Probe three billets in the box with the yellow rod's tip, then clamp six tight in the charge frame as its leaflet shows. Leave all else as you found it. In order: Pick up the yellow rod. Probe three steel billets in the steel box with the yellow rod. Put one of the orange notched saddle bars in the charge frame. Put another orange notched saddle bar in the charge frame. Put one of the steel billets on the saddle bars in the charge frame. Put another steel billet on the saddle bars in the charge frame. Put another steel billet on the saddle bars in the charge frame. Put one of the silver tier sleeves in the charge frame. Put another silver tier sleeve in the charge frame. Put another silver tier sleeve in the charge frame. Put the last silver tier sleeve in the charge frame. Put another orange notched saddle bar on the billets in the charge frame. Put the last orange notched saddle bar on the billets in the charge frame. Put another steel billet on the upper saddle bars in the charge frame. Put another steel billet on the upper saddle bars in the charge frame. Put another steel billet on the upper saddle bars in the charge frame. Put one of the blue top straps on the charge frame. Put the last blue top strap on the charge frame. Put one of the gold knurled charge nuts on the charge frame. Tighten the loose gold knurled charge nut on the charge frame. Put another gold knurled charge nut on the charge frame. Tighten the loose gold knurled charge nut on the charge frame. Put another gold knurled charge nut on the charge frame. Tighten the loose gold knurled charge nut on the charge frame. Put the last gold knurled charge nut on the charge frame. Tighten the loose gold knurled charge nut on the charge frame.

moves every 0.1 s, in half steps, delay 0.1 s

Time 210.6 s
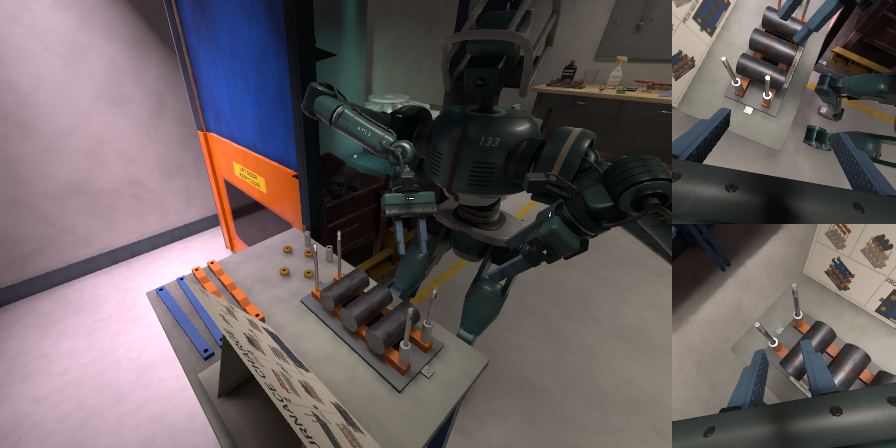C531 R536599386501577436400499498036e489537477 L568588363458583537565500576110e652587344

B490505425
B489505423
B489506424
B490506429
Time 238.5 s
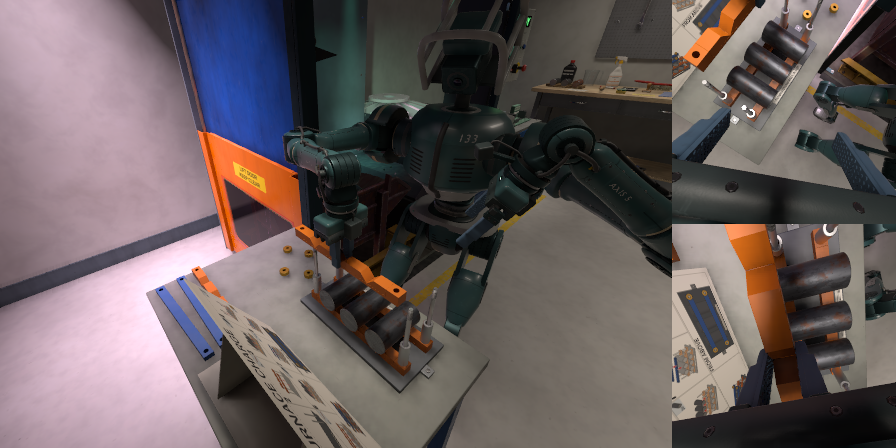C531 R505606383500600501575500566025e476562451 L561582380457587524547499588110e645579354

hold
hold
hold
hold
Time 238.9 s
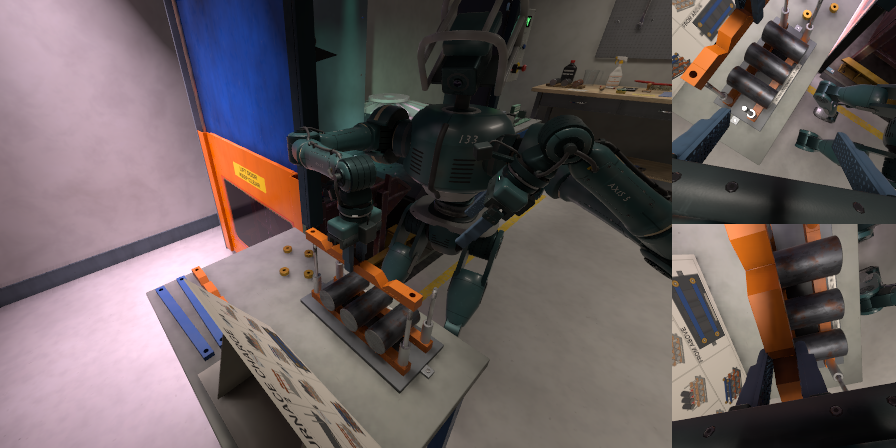C531 R508607382500600500575500567025e477562450 L561582380456587523547500588110e645579354

hold
L503500501
hold
L504498502
hold
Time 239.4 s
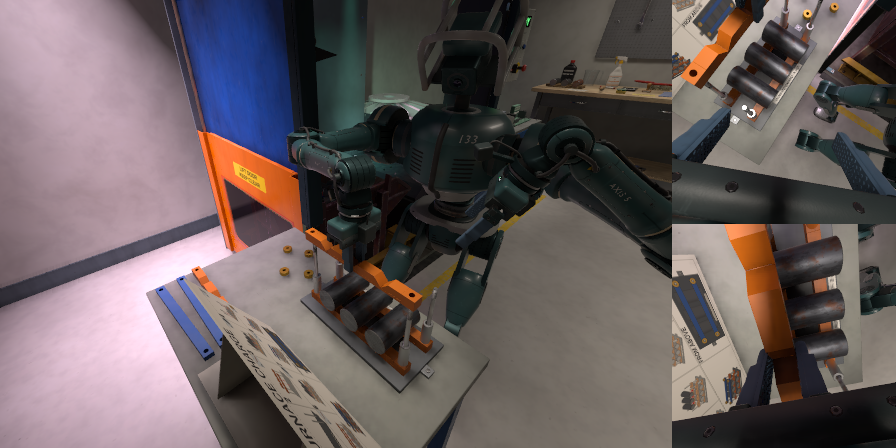C531 R508607382500600501575500567025e477562450 L562582380456587524547500588110e645579354

hold
hold
R504498502
R506504501
R504508502
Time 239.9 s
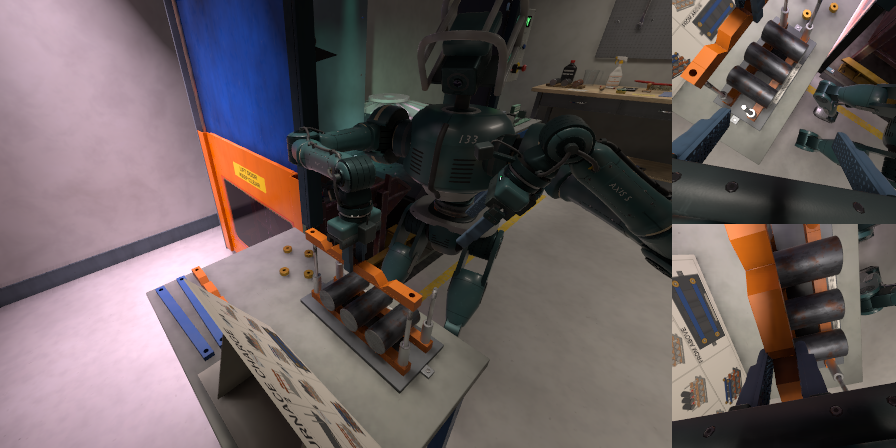C531 R508608382500600501575500567025e477562450 L562582380456587523547500588110e646579354

R503504501 L500500500
R501506502
R501508502
R501504502
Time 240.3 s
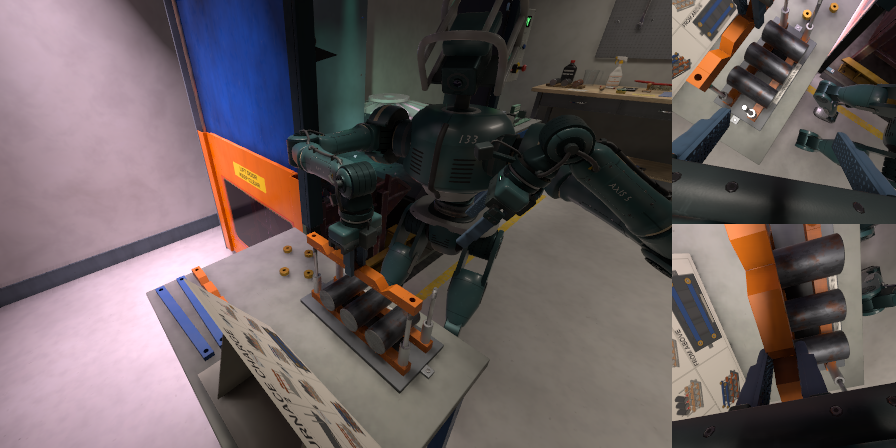C531 R509611382500600500575500567025e477564450 L562582380456587523547500588110e645579354

hold
hold
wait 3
R503488501
hold
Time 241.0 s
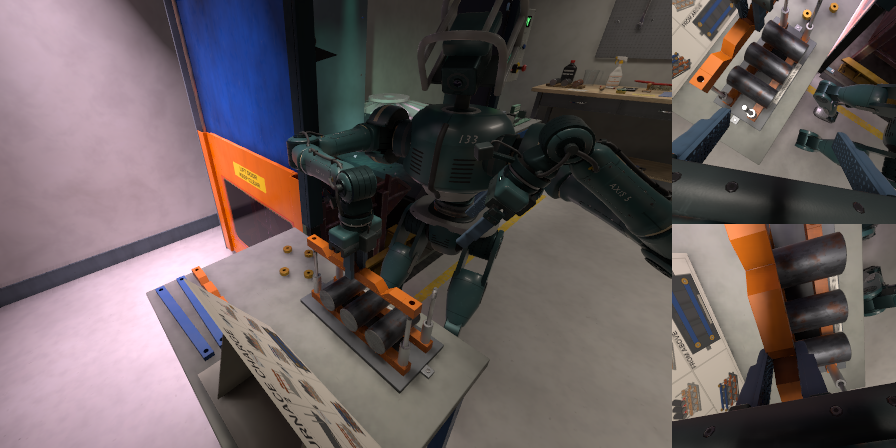C531 R509612382500600501575500567025e477564450 L562582380456587524547500588110e645579354

hold
hold
R500522500
R501552502
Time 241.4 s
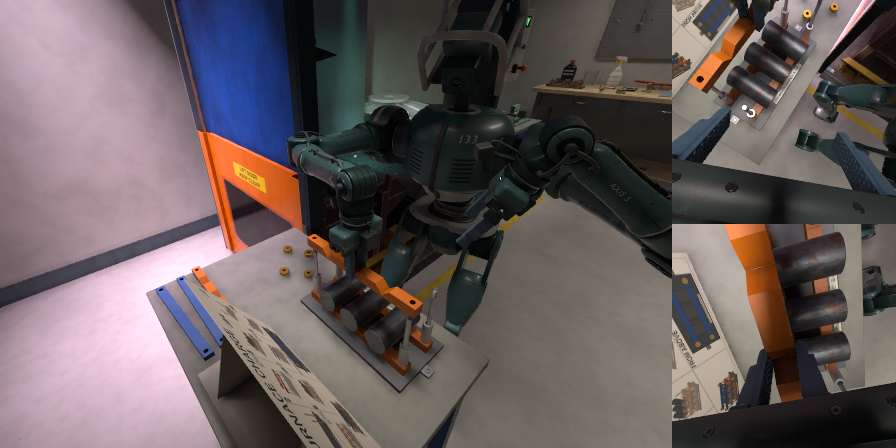C531 R509613382500600500575500567025e477565450 L562582380456587523547500588110e645579354

R499568503
R501564502e499528503
R501560502e501528502
R501554502e503524498
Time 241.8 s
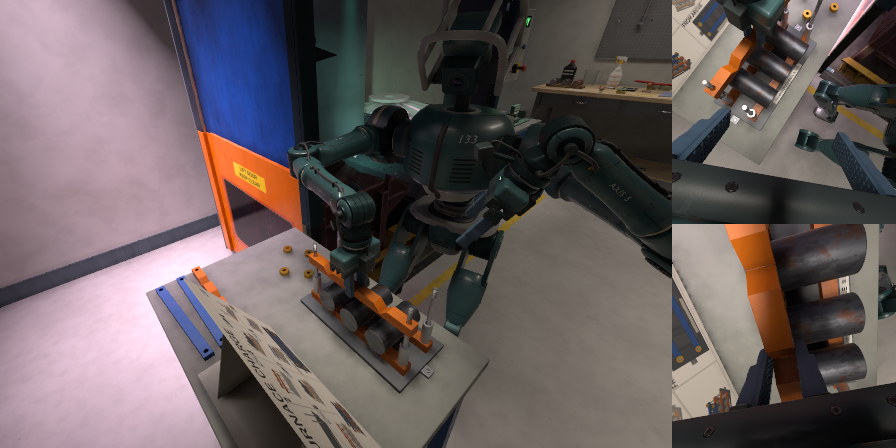C531 R509628382500600500575500567025e476571451 L562582380456587523547500588110e645579354

R501538502e503520498
R501528502501500502513e503510498
R503510501
hold
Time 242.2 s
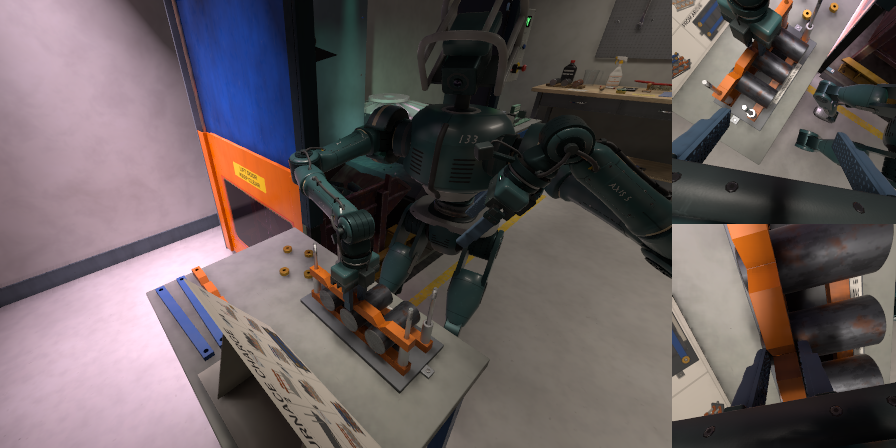C531 R509636382499600500575500567038e477576450 L562582380456587523547500588110e645579354

hold
R499504503
hold
hold
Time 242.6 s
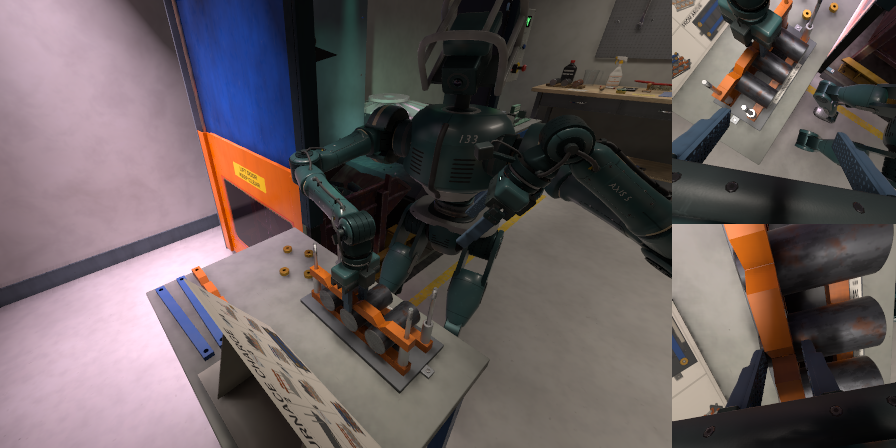C531 R509636382499600501575500567038e477576450 L562582380456587523547500588110e646579354

hold
hold
hold
R500502500
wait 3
R499466498
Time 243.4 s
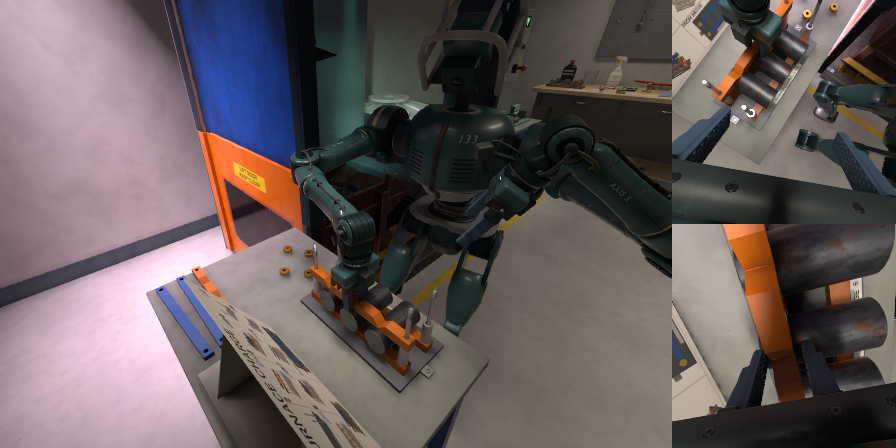C531 R509637382499600501575500567038e477576450 L562582380456587523547500588110e645579354

R499430498
R499408498
R500404500
R499400498
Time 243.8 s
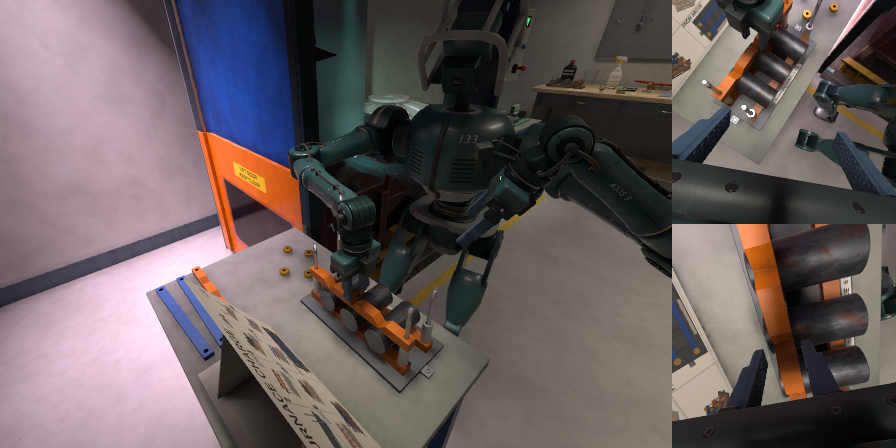C531 R509622382499600501575500567038e477568450 L562582380456587523547500588110e645579354

R499404498e503450498
R500420500e505454497
R500440500e504466499
R500468500
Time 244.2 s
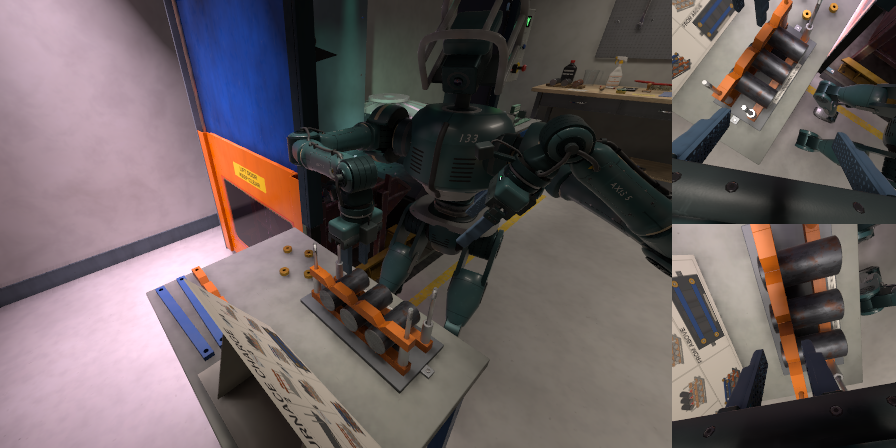C531 R509604382499600501575500567038e477559450 L562582380456587523547500588110e646579354

hold
hold
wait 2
R500500500
B500497509
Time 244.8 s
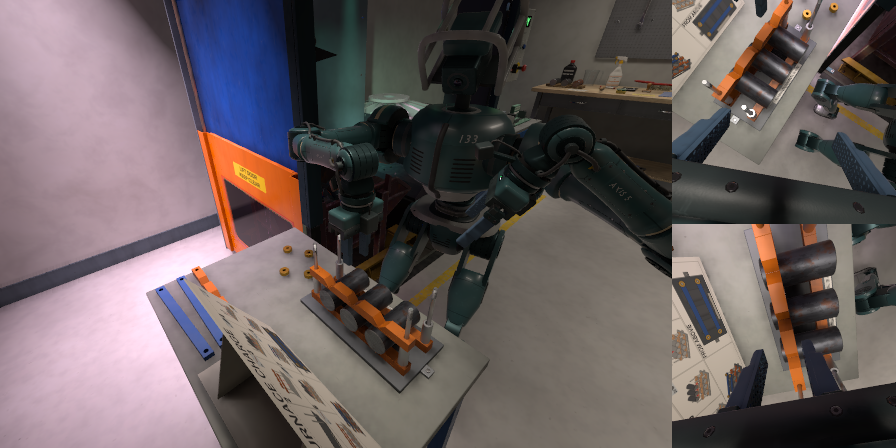C531 R509601382499600501575500567038e478559450 L562582380456587523547500588110e646579354

B501491524
B501484541
B502479554
B502476565
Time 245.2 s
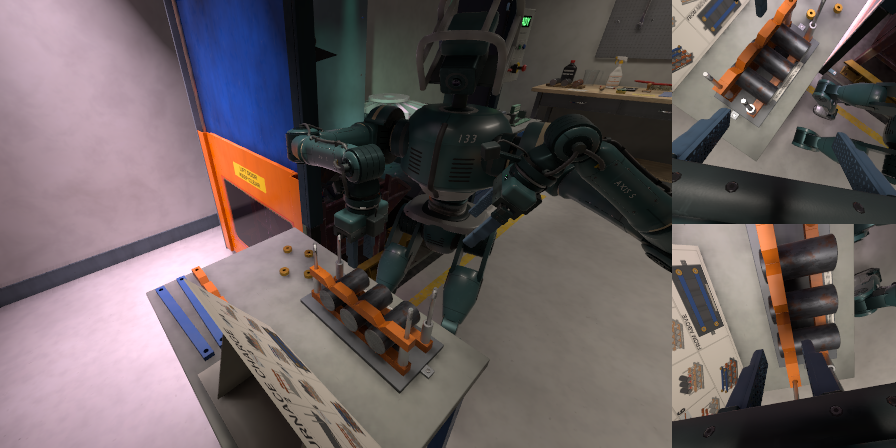C531 R513601379499600501569500573038e476559441 L566582381454587520539500592110e653579364

B503475569
B503474569
R500500500499500498500 B503476564
B502480554
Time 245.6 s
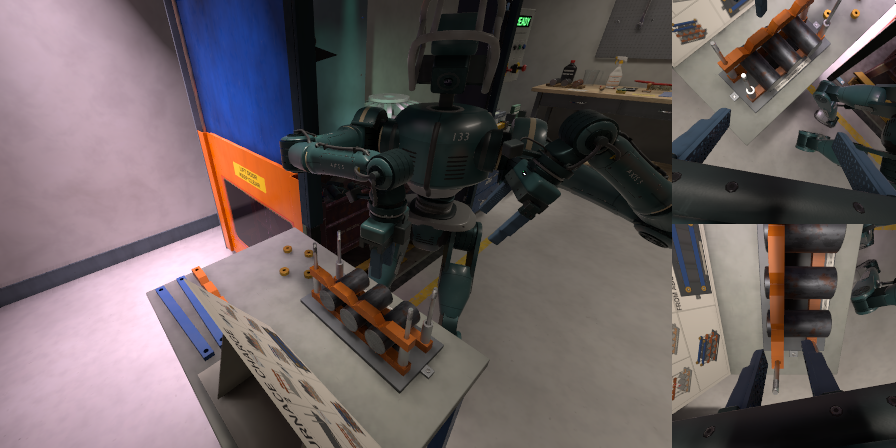C531 R524601371499600501553500585038e475559425 L576582384451587510520500598110e664579385

B501485540
B501491524
hold
hold
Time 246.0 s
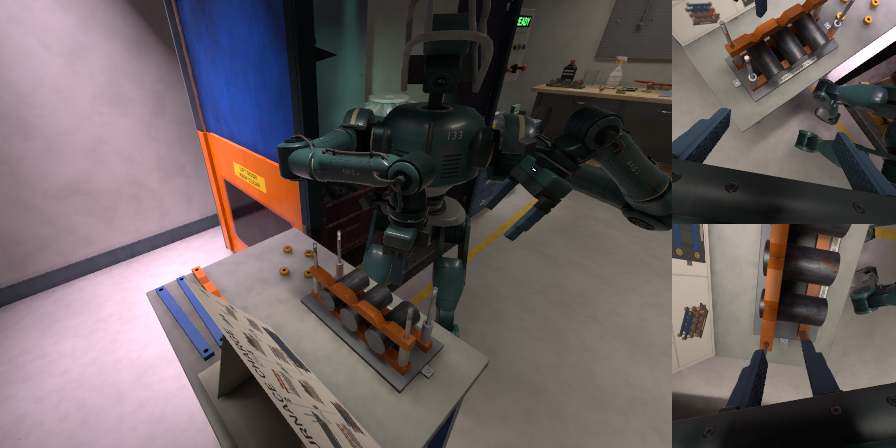C531 R531601368500600500544500590038e476559418 L581582386451587505510500600110e668579394

hold
hold
hold
R467512512500478500497
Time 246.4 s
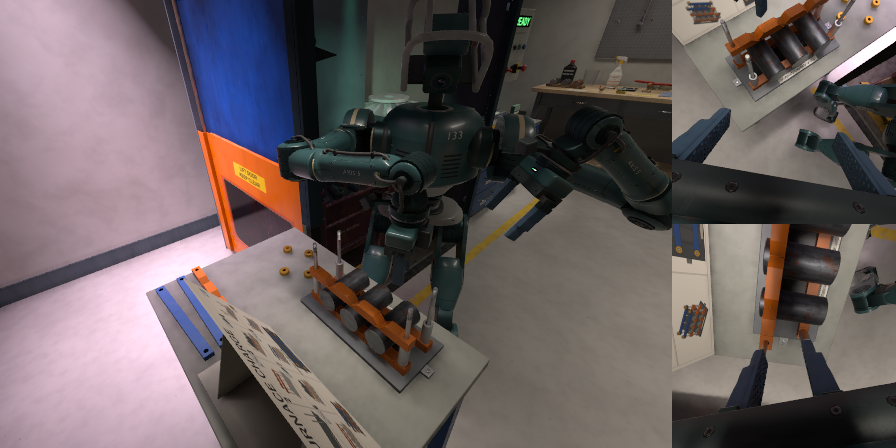C531 R531601368500600500544500590038e476559418 L581582386451587505510500600110e668579394

R433524525500456500500
R409532533500444500500
R404532536500438500500
R403534537500434500500
